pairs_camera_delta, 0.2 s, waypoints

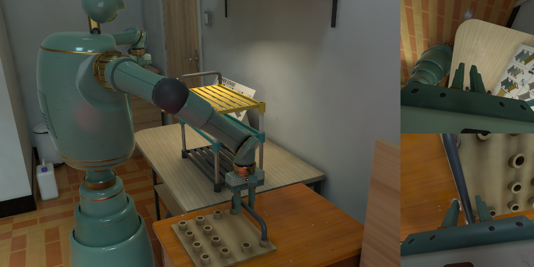R 139 230 1185, 4 94 34, -92 17 -35, 36. L -296 -273 1901, 6 93 35, 92 -19 34, 14. Base. Camera 714, -5 -93 -35

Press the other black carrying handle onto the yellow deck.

R: position x=+1 y=+11 z=+4 rotation rx=+0.1 ry=+0.0 rz=-0.2 | L: position x=+0 y=+0 z=+0 | base forward=+0 left=+0 turn_left=+0.0
